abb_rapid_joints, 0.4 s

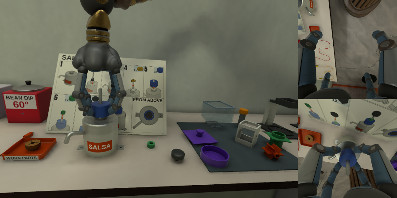R joints 7 90 -114 99 86 -67 -123, 550 127 906, 0 0 -100, -81 -59 0, 63, tips 0 -41 178, 41 0 179, 0 41 179, -41 0 179. L joints -69 -64 102 145 82 -113 53, 338 480 1086, 8 -3 -100, -91 -40 -6, 195, tips 0 110 179, 110 0 179, 0 -110 179, -110 0 179. Torso joints 394. Base. Camera 103 217 1062, 83 -48 -28, -48 -87 7
T_ROB_R: MoveAbsJ [6.6,90.0,-113.5,99.3,85.9,-67.0,-122.6], vmax, fine, tool0;
T_ROB_R: g_MoveTo 63.1;
T_ROB_R: Set_thumb [0.0,-41.3,178.4];
T_ROB_R: Set_index [41.2,0.1,178.6];
T_ROB_R: Set_middle [0.1,41.4,178.8];
T_ROB_R: Set_ring [-41.0,0.5,178.8];
T_ROB_L: MoveAbsJ [-68.9,-63.9,101.5,145.2,82.4,-112.7,53.0], vmax, fine, tool0;
T_ROB_L: g_MoveTo 195.4;
T_ROB_L: Set_thumb [0.0,109.8,178.8];
T_ROB_L: Set_index [109.9,0.0,178.8];
T_ROB_L: Set_middle [0.0,-109.9,178.8];
T_ROB_L: Set_ring [-109.9,0.0,178.8];
Set_torso [393.9];
Set_base [0.0,0.0,0.0];

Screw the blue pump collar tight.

T_ROB_R: MoveAbsJ [6.3,91.1,-114.5,99.7,86.8,-65.5,-159.1], vmax, fine, tool0;
T_ROB_R: g_MoveTo 52.2;
T_ROB_R: Set_thumb [0.0,-36.0,178.4];
T_ROB_R: Set_index [35.7,0.1,178.6];
T_ROB_R: Set_middle [0.1,34.7,178.8];
T_ROB_R: Set_ring [-34.4,0.5,178.9];
T_ROB_L: MoveAbsJ [-69.0,-64.0,101.8,145.2,82.7,-112.7,53.1], vmax, fine, tool0;
Set_torso [392.6];
Set_base [0.0,-0.1,0.0];
